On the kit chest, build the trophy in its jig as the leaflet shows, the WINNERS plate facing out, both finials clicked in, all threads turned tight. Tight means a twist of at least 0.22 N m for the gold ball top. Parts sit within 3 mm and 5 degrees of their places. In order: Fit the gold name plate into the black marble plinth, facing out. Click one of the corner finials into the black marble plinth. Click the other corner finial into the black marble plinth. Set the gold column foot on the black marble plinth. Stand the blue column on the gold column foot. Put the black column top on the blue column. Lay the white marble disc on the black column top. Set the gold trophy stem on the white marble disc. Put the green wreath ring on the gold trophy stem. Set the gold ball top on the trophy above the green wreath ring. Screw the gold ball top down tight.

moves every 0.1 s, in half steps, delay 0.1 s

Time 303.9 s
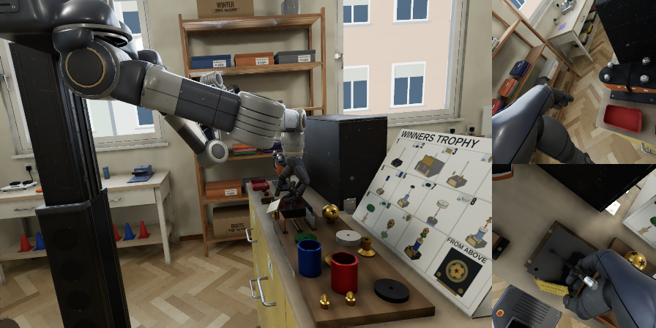C511 R525569461439579503579561508015t515532624i524562625m506561625r490540566l479539559e505504384 L492523553500600500436500423096t515512623i521394624m504394625r487393622l472396602e468537499

R488514503
R490510501500500500500
R490508499
R492506500
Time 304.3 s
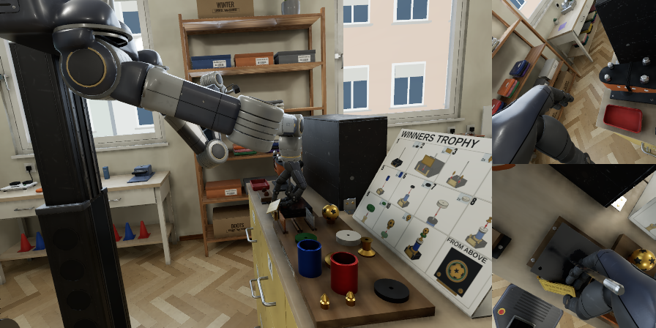C511 R523572462438579503579561507015t515532624i524562625m506561625r490540566l479539559e505506384 L492523553500600500436500423096t515512623i521394624m504394625r487393622l472396602e468537499

R494504500500500500500
Rt500504500i500497500m500496500
Rt500505500i500496500m500495500
R498502498i500496500
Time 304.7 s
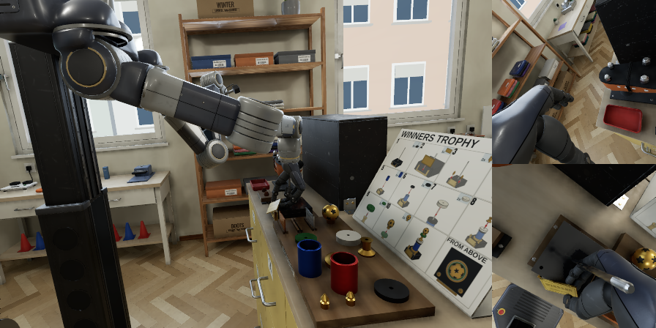C511 R523572462438579503579561507009t515535624i524560625m506558625r490540566l479539559e505506384 L492523553500600500436500423096t515512623i521394624m504394625r487393622l472396602e468537499

R502500498t500504500i500495500m500495500
R502500498t500504500i500496500m501495500
Rt500504500i500495500m500495500
Ri500495500m500499500
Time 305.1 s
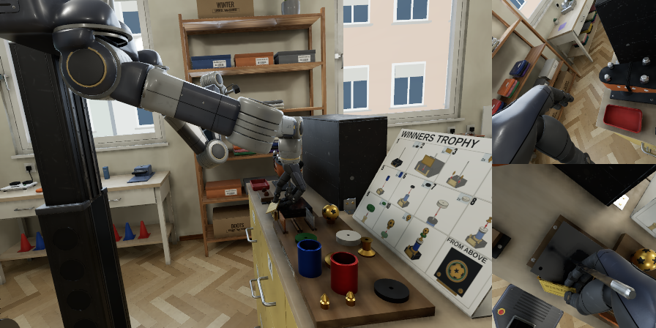C511 R523573462438579503579561507001t515538625i524555625m507553626r490540566l479539559e505506385 L492523553500600500436499423096t515512623i521394624m504394625r487393622l472396602e468537499

Rt500502499i500499500m500498499
Rt501509496i499497498m500495497r500500498l500500499
Rt502517493i498495497m499491495r500500497l500500497
Rt502521492i498492496m499490495
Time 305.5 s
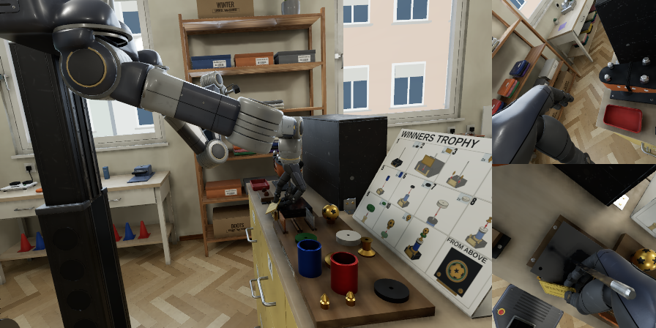C511 R523573462438579503579561507000t515540624i524554625m506552625r490540565l479539558e505506385 L492523553500600500436500423096t515512623i521394624m504394625r487393622l472396602e468537499

Rt502519492r500500497
Rt502518493r500500497l501501498
R498496498i498491497m499490495l501501498
R496488496r500500497l501501498e504490498
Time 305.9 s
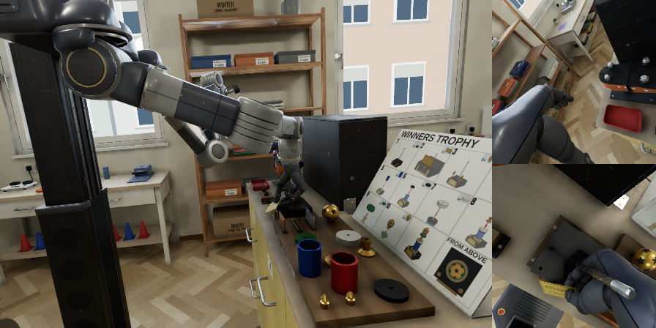C511 R523572462438579503579561507000t515540624i524554625m507552625r490540562l479540555e505506385 L492523553500600500436500423096t515512623i521394624m504394625r487393622l472396602e468537499

R494478494r500500497l500500498e506486492
R493474492502500496500
R491474491504502494500r500501497l500500498
R493480492507504490500
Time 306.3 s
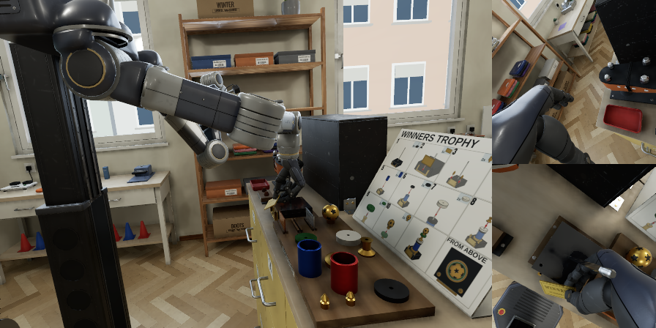C511 R522568460440580505580559507000t515540624i524554625m507552625r490540559l479540553e505504381 L492523553500600500436500424096t515512623i521394624m504394625r487393622l472396602e469537499

R492488494509506485500
R492492496511506483500r499501499l500501499
R490492495513506483500
R490494495513506483500
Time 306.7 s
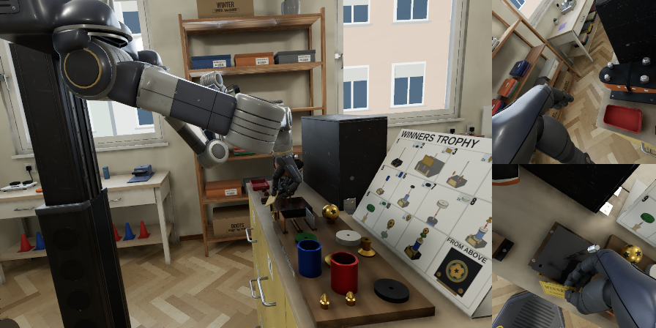C511 R521566460451586514587548508000t515540624i524554625m507552625r490542557l479541552e504506373 L492523553500600500436499424096t515512623i521394624m504394625r487393622l472396602e469537499

R492494496513506483500t501518493i498491496r500501499l500501499
R492492496513504481500e488508469
R490492495513504481500e488506469
R490494495515504483500e486510471
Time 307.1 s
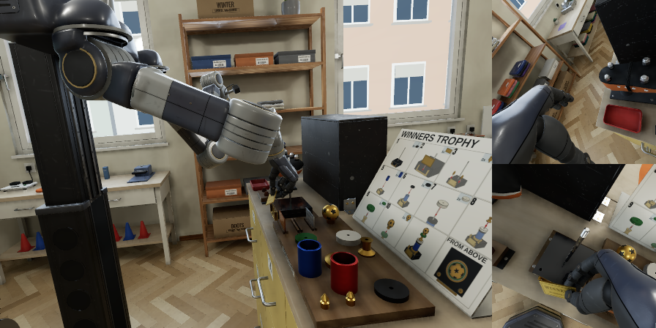C511 R521564460465590525594534509000t515540624i523553625m507552625r490542556l478542551e501508366 L492523553500600500436499423096t515512623i521394624m504394625r487393622l472396602e468537499

R490496495515504483500
R492496496513502483500
R492498498511502485500
R492502498511502485500
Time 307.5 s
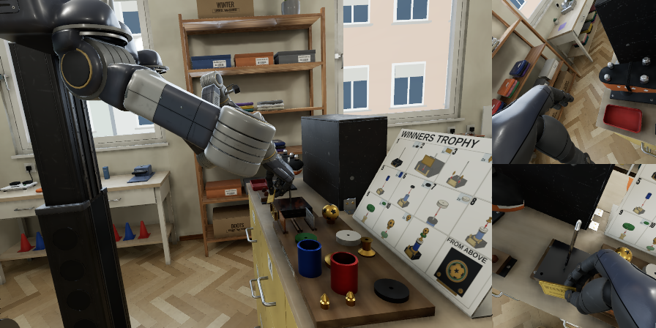C511 R520564459477591534597521510000t515540624i523553625m507552625r490542556l478542551e497511360 L492522553500600500436499424096t515512623i521394624m504394625r487393622l472396602e468537499

R494502498513502485500
R492504496513502485500
R494504496511500487500
R494504496511500487500
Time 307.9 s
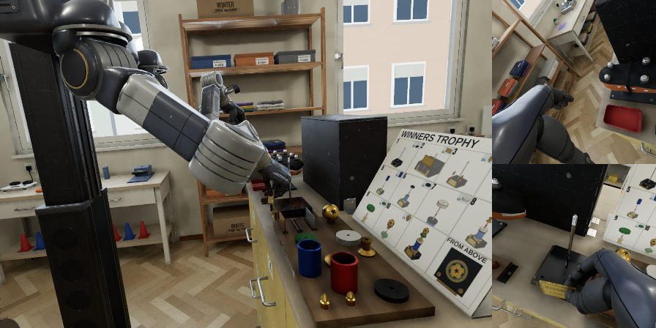C511 R519565459487589543599509510000t515540624i523553625m507552625r490542556l478542551e491517356 L492522553500600500436499424096t515512623i521394624m504394625r487393622l472396602e468537499

R494504496511500485500
R492504498513500485500e471522482
R494504498513500487500
R494504498511500487500
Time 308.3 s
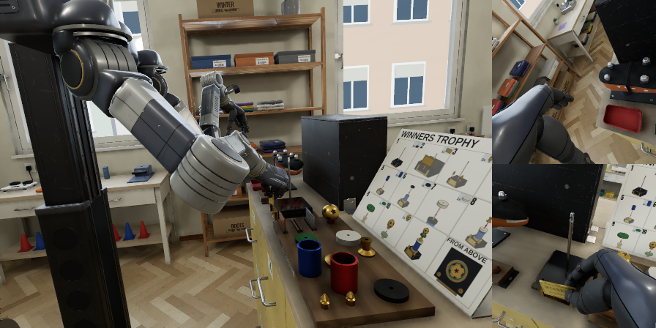C511 R518566459497586551599497510000t515540624i523553625m507552625r490542556l478542551e485522352 L492523553500600500436500424096t515512623i521394624m504394625r487393622l472396602e468537499

R494506498511500485500
R494506496511500485500
R494504496511498487500
R494504498511498489500
